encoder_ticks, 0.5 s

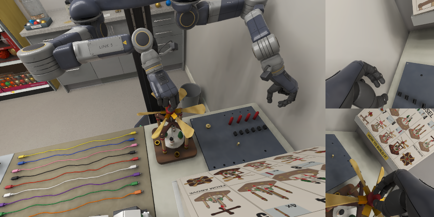R joints 16 98 -88 106 60 -78 72, 451 43 272, 5 -2 -100, 93 37 4, 6, tips 14 36 124, 24 58 125, 7 57 126, -11 44 55, -22 42 51. L joints 79 89 -96 97 52 -72 76, 484 475 200, 0 0 -100, -64 -77 0, 21, tips 15 -29 124, 24 -65 125, 6 -65 125, -10 -41 66, -21 -39 60. Torso joints 614. Base. Camera 834 -16 708, -65 5 -76, 19 98 -9
2227,3161,1046,3257,2730,1158,2873,6,14,36,124,24,58,125,7,57,126,-11,44,55,-22,42,51,2941,3064,956,3148,2644,1224,2914,21,15,-29,124,24,-65,125,6,-65,125,-10,-41,66,-21,-39,60,614,0,0,2048

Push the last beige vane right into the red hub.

2220,3161,1048,3254,2731,1145,2881,0,18,51,119,21,49,121,6,50,123,-11,44,55,-22,42,51,2941,3063,955,3148,2644,1224,2914,21,15,-29,124,24,-65,125,6,-65,125,-10,-41,66,-21,-39,59,613,0,0,2048
